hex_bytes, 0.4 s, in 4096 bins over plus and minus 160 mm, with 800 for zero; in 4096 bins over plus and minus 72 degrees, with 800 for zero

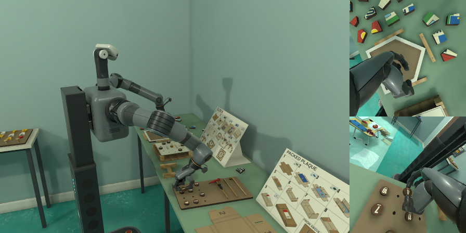R 28 777 1145, 1 100 0, -100 1 1, 10, tips 17 28 107, 26 64 109, 6 44 68, -13 41 60. L -73 722 1950, 41 71 -58, 27 -70 -66, 14, tips 17 -25 107, 26 -68 109, 6 -44 74, -13 -40 67. Base. Camera 830, -1 32 95, 100 2 0

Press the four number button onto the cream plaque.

3D08C26B17FC7FD7F1FFF8008008008008008008008017D87FE8127D8800800800800800800DA7800800800800800800800800800800800800800800800
